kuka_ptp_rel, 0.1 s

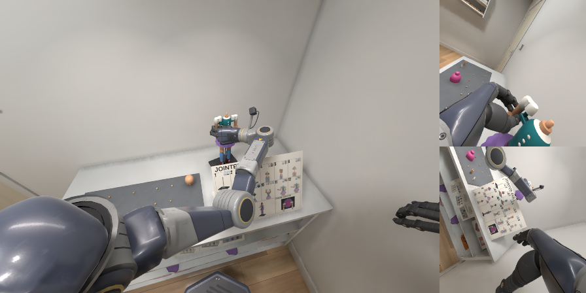R joints 91 66 -45 114 98 -101 -49, 359 -364 374, 30 -17 -94, 51 86 0, 96, tips 15 -12 123, 21 106 124, 4 106 125, -13 107 122, -28 104 102. L joints -32 63 40 38 -111 -96 164, 644 249 317, 63 70 -33, 73 -68 -4, 11, tips 15 -33 125, 24 -60 126, 6 -59 125, -11 -43 56, -22 -42 51. Torso joints 601. Base. Camera 111 28 728, 69 27 -68, 36 -93 0

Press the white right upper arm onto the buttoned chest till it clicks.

L: PTP_REL {A1 0.05, A2 0.04, A3 -0.01, A4 -0.06, A5 0.00, A6 0.01, A7 0.01}
L: GRIP(0.0)
